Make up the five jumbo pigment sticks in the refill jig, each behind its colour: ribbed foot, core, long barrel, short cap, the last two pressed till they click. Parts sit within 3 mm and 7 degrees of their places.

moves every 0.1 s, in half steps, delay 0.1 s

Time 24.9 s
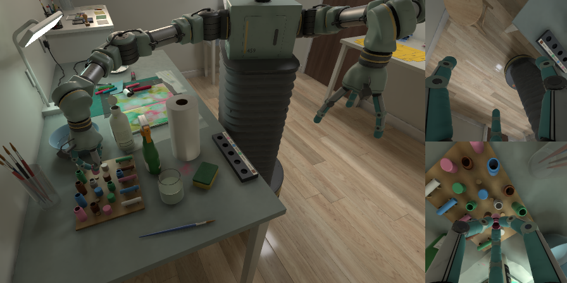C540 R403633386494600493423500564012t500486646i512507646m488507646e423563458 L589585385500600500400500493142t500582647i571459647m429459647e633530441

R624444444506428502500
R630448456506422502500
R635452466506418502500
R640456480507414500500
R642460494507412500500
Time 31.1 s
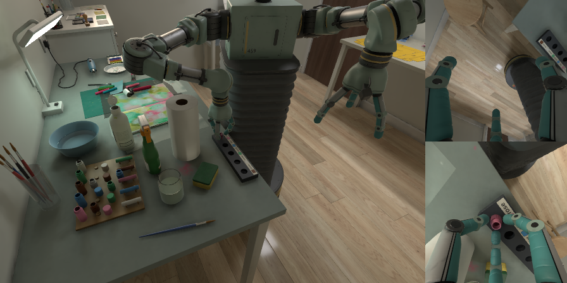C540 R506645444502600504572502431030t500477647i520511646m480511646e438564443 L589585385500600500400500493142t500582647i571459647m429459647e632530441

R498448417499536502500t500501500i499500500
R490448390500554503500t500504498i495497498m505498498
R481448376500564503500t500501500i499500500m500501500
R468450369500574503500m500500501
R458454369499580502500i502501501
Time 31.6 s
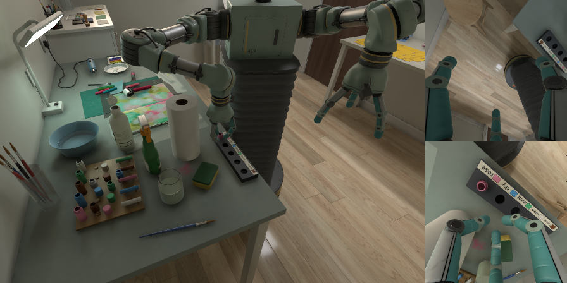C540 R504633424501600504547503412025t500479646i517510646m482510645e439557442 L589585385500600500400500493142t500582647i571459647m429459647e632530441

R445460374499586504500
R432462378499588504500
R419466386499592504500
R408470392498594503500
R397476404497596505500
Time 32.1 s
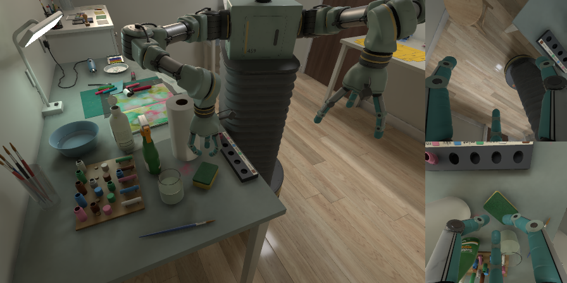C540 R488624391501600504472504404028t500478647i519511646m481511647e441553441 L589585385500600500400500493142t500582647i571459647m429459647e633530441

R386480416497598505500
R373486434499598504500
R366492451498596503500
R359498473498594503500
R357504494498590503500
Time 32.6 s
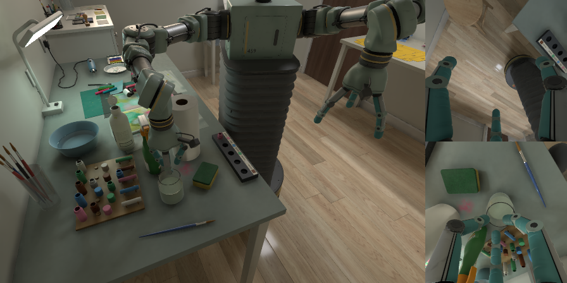C540 R463621374501600503416503446028t500478647i519511646m481511647e441554440 L589585385500600500400500493142t500582647i571459647m429459647e633530441

R357510518499588504500
R362518539499584504500
R374528560498578503500
R390540574499570502500
R416552575499558502500
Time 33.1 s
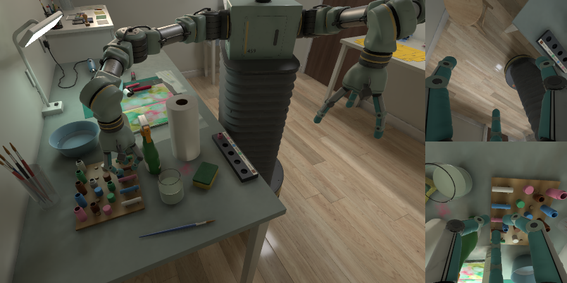C540 R430625378501600501401500514028t500478647i519511646m481511647e432557448 L589585385500600500400500493142t500582647i571459647m429459647e633530441

R444560568499546502500
R469562549499530502500
R486556530500518500500
R498534513
R501514506
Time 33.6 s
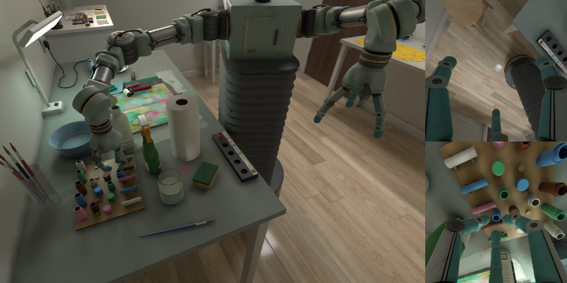C540 R416639391500600501411500546028t500478647i519511646m481511647e421564460 L589585385500600500400500493142t500582647i571459647m429459647e633530441

hold
hold
hold
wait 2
R505494503
hold
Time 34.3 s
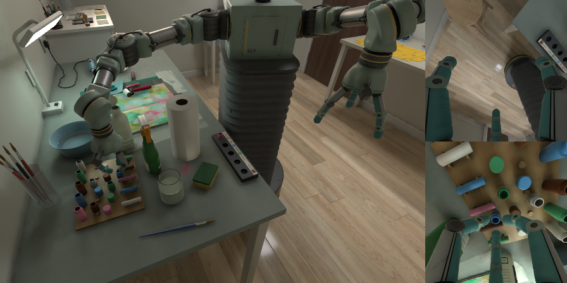C540 R416641392501600501412500547028t500478647i519511646m481511647e421565460 L589585385500600500400500493142t500582647i571459647m429459647e633530441

hold
hold
R502508504499500502500
R501518506
R501524506
R500518503497502500500
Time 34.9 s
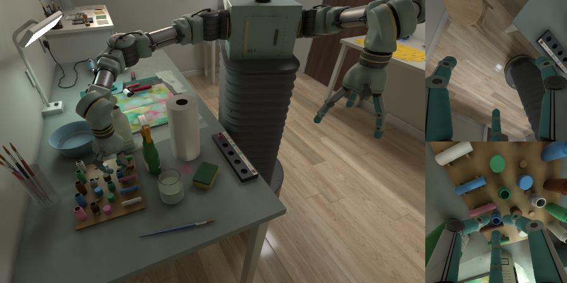C540 R416643392500600501412500547028t500478647i519511646m481511647e421567461 L589585385500600500400500493142t500582647i571459647m429459647e633530441

R502510501
R502502501
hold
Rt500504500i497498500m504498500
Rt500505500i496498500m505497500
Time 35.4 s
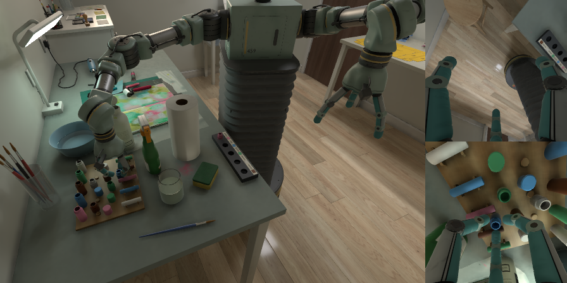C540 R416646392500600500412500548028t500478647i519511646m481511647e421568461 L589585385500600500400500493142t500582647i571459647m429459647e633530441

Rt500505500i496498500m505497500
R502496504t500505500i496498500m505497500
Rt500505500i496497500m505497499
Rt500505500i496497500m506497499
Rt500502499i498499499m503498498
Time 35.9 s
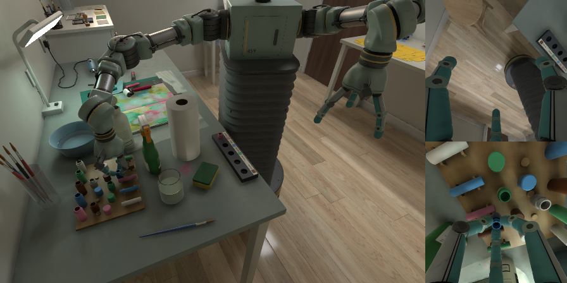C540 R416646392500600500412500548015t500485647i514508647m487507647e421568461 L589585385500600500400500493142t500582647i571459647m429459647e633530441

Rt500506497i492496496m508495496
Rt500510494i487493492m513492492
Rt500511494i486492491m514492491
Ri487492492
Rm514492492
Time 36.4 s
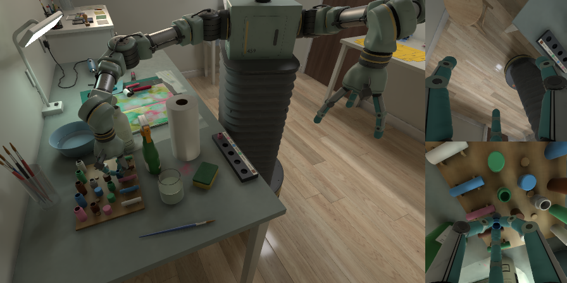C540 R416646392500600500412500548012t500486646i513508646m488507646e421568461 L589585385500600500400500493142t500582647i571459647m429459647e633530441

hold
hold
R506476495500498500500
R512456487500496500500
R527436465500490500500
R544428448500484500500
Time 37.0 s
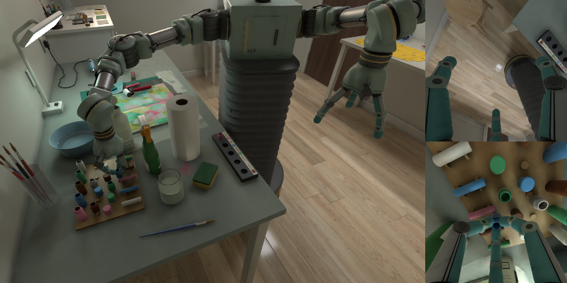C540 R417642391500600500412500547012t500486646i513507646m488507646e421566460 L589585385500600500400500493142t500582647i571459647m429459647e633530441

R566422432500476500500
R582422426502470501500
R599424431502466501500
R611430442499464502500
R622440460499462502500
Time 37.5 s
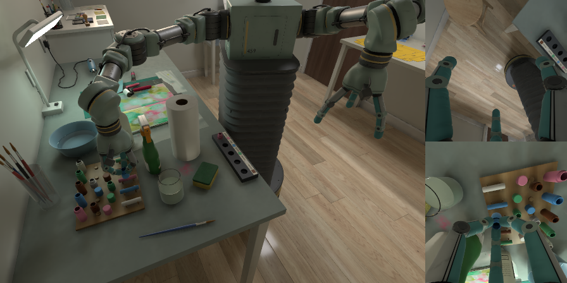C540 R432626375500600500404500529012t500486646i513507646m488507646e434558446 L589585385500600500400500493142t500582647i571459647m429459647e633530441

R630448477500460500500
R635460503500460500500
R636472526498460499500
R632486550498458499500
R626496568501456498500e499502502
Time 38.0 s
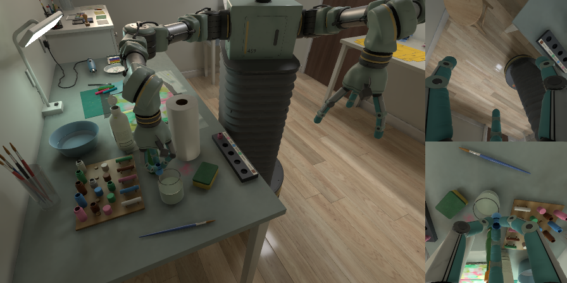C540 R462615371499600500400499497012t500486646i513507646m488507646e443551440 L589585385500600500400500493142t500582647i571459647m429459647e633530441

R617506584501456498500e496508502
R607516594501458498500e492516504
R598524604500460500500
R588530610500460500500
R579536616501462498500
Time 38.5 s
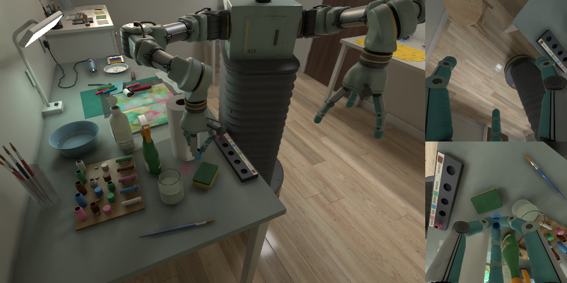C540 R489618390500600499407499463012t500486646i513507646m488507646e440553442 L589585385500600500400500493142t500582647i571459647m429459647e633530441

R573542618501462498500
R565544618501466498500
R558548618503468500500
R548548605503474500500
R537550593500480500500
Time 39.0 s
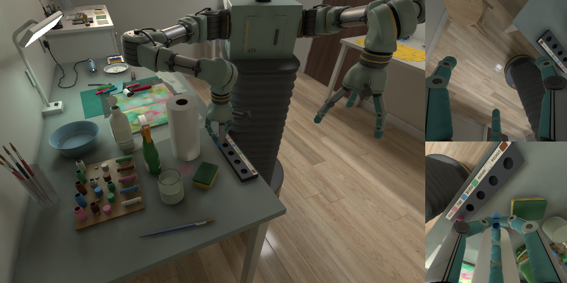C540 R506629420500600499423500436012t500486646i513507646m488507646e441560441 L589585385500600500400500493142t500582647i571459647m429459647e633530441

R525546572500488500500
R517540552501492498500
R509524529
R503510512
hold
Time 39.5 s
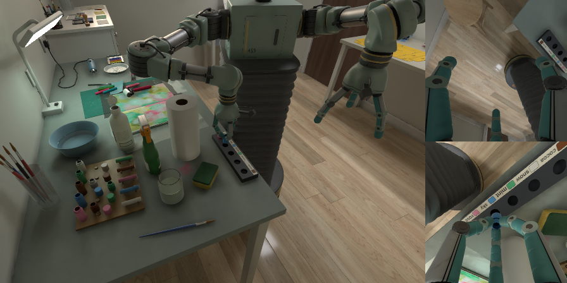C540 R511639433500600500429500430012t500486646i513507646m488507646e443566440 L589585385500600500400500493142t500582647i571459647m429459647e633530441

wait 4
R499498502
hold
hold
hold
R500506503499500504500
